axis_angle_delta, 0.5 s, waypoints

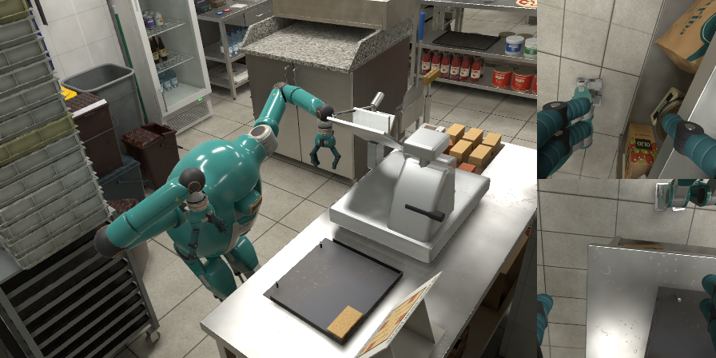R 271 -358 262, 0 0 -100, 0 100 0, 126, tips 0 -75 146, 12 74 147, -12 74 147. L 271 400 94, 1 -10 -99, 100 5 0, 62, tips 0 40 145, 12 -39 146, -12 -39 146. Base. Camera 1087 -1093 1190, -50 66 -56, 84 54 -12

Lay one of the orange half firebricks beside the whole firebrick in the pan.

right position: 0.0 0.0 0.0; index: 0.0 0.0 0.0
left position: 0.0 0.0 0.0; thumb: 0.0 0.0 0.0; index: 0.0 0.0 0.0; middle: 0.0 0.0 0.0
base: -0.4 7.7 -0.1
